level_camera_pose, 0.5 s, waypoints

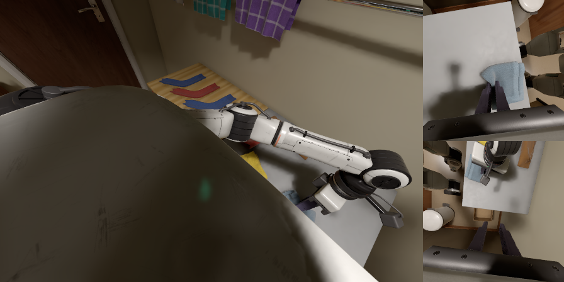R 475 265 -43, 11 99 9, 77 -14 63, 34. L 299 516 91, -15 99 -9, -83 -17 -53, 11. Base. Head 50 55. Camera 1297, 0 82 57, 100 0 0
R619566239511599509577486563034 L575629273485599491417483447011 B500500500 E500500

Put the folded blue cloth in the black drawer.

R619566239510599508577487563034 L573622272489599493417487446006 E496499
